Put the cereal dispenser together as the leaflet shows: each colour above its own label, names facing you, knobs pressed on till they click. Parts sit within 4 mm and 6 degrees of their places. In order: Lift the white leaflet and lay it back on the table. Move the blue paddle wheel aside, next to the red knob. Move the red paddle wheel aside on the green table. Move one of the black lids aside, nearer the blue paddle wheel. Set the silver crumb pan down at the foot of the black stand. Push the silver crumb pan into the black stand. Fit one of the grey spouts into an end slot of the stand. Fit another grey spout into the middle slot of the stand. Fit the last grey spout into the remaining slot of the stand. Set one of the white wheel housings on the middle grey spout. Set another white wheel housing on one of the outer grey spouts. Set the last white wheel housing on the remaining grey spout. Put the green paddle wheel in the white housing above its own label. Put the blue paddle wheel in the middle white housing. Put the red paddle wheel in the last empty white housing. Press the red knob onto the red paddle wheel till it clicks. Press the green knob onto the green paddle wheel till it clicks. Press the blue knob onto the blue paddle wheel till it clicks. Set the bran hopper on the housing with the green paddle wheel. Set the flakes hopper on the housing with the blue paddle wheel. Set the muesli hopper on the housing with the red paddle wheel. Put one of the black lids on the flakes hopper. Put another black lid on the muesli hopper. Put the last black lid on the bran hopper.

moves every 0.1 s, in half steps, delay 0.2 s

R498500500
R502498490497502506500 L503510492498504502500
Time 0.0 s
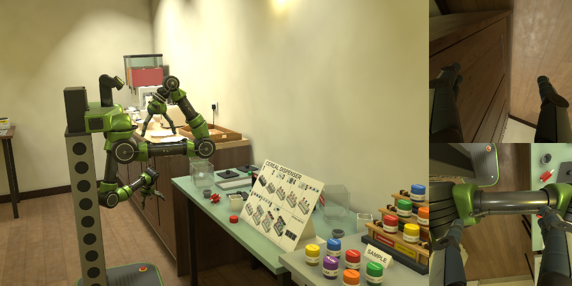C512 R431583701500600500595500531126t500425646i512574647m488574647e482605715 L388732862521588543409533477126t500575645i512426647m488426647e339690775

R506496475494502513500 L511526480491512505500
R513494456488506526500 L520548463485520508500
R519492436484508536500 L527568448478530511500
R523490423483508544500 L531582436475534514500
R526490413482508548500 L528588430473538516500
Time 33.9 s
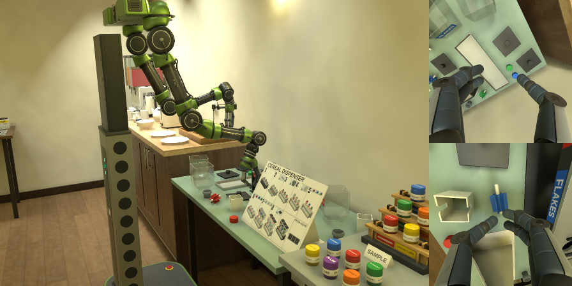C512 R540658715515599507589483543008t500487645i512512646m488512647e468569701 L519604840500600500529500596057t500538646i512463647m488463647e431566804

hold
hold
hold
hold
hold
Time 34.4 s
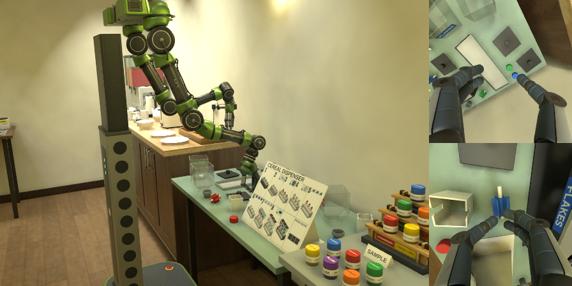C512 R540662715515599508588483545008t500487645i512512646m488512647e469569701 L519604840500600500529500596057t500538646i512463647m488463647e431566804

hold
hold
R501500498 L496498501
hold
hold
R498498499
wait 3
R498514501
R499532502
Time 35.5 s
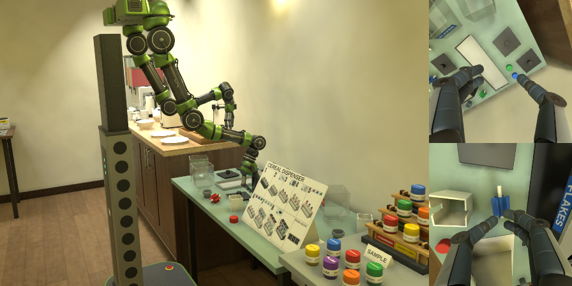C512 R540662715515599508588483545008t500487645i512512646m488512647e469569701 L519604840500600500529500596057t500538646i512463647m488463647e431566804

R499548502500498500500
R501554502
R500554500
R500546500t500503500i500497500m500496500
R501530502t500504500i500496500m500495500
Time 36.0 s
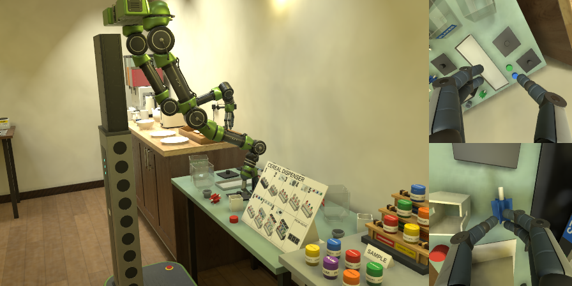C512 R540670715515599508587483546008t500487645i512512646m488512647e475566703 L519604840500600500529500596057t500538646i512463647m488463647e431566804

R503514503m500495500
R505502504t500504500i500496500m500495500
Rt500499500i500496500m500499500
Rt500503498i500498499m500497498
Rt500511495i500493497m500491496
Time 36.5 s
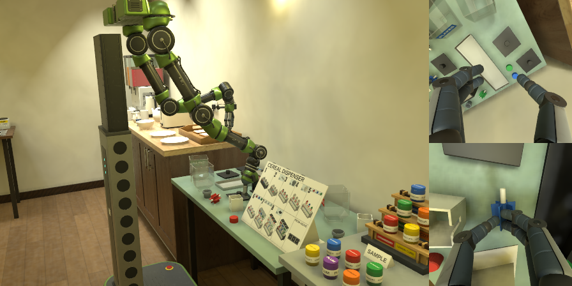C512 R541674715515599508587483546001t500490646i512508647m488508647e481564704 L518603840500600500529500596057t500538646i512463647m488463647e431566804

Rt500519490i500488493m500486493
Rt500520490i500486493m500485493
R498496499
R498476499t500518491
R497452497502498501500
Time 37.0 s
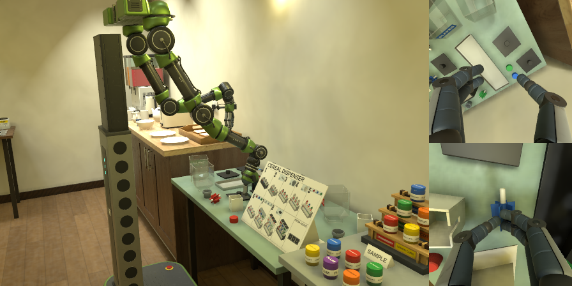C512 R541674716515599508587483546000t500492644i512507646m488507646e481564704 L519604840500600500529500596057t500538646i512463647m488463647e431566804

R494424484507490496500t500517491i500486493
R486408467514480494500
R473404447519472491500
R462410429522468488500
R445426416522466488500
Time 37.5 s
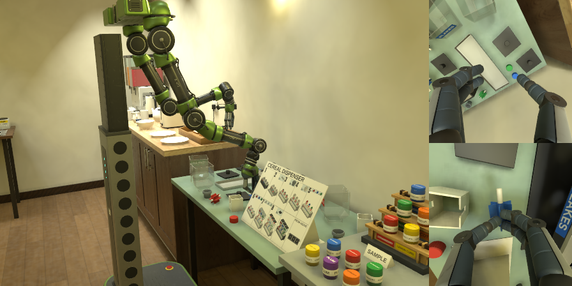C512 R541662712517597515583478551000t500493644i512507646m488507646e467569700 L519604840500600500529500596057t500538646i512463647m488463647e431566804

R432444408523464486500
R423470404521462485500
R420496407517462482500i500485493m500484492
R424536416513464477500
R432568431509468474500
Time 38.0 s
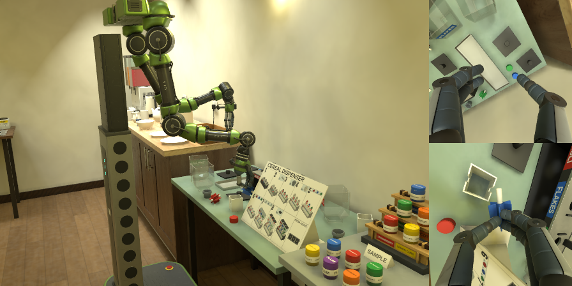C512 R529652696520592534566462565000t500493644i512507646m488507646e446573694 L519604840500600500529500596057t500538646i512463647m488463647e431566804

R449582453505474476500
R466578472503482480500
R481566486
R489552495
R494534498499498498500
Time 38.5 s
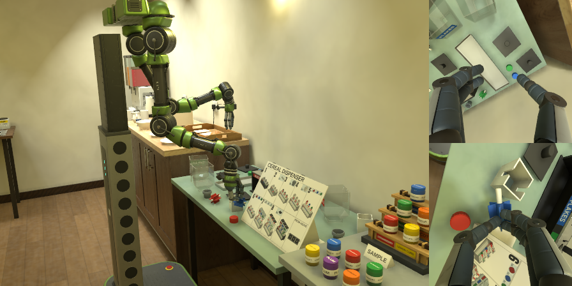C512 R520666686527587542548450572000t500493644i512507646m488507646e437574696 L519604840500600500529500596057t500538646i512463647m488463647e431566804

hold
hold
hold
hold
R499512498501498498500
R501526496502496494500t500516492i500485492
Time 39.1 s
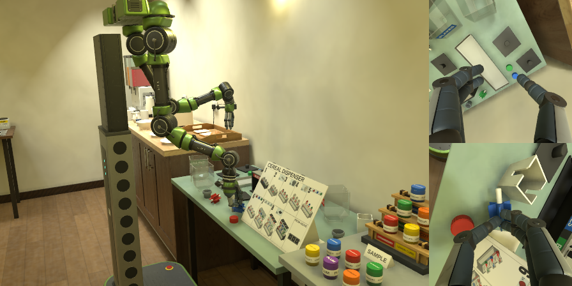C512 R519669686527587542547450573000t500493644i512507646m488507646e438574695 L519604840500600500529500596057t500538646i512463647m488463647e431566804

R501534496
R501532498
R498520499499498498500
hold
hold
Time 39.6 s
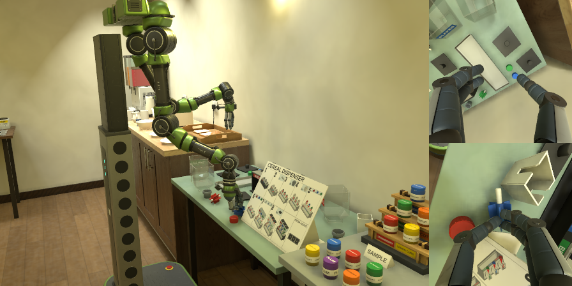C512 R520674686528586543545448573000t500493644i512507646m488507646e440574695 L519604840500600500529500596057t500538646i512463647m488463647e431566804

hold
hold
Rt500512495i500488495m500487494
Rt500504498i500496498m500496498
R498498501t500499500i500501500m500501500
R498478501t500498500i500501500m500501500
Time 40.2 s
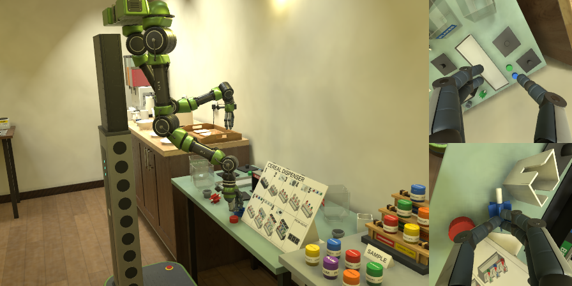C512 R520675686528586543544449574000t500493644i512508646m488507646e440574695 L518604840500600500529500596057t500538646i512463647m488463647e431566804

R498454501499498502500t500499500
R497440510501486504500
R497438518502472509500
R494446528503462511500t500499501i500501500m500502500
R492454535503454513500t500498501
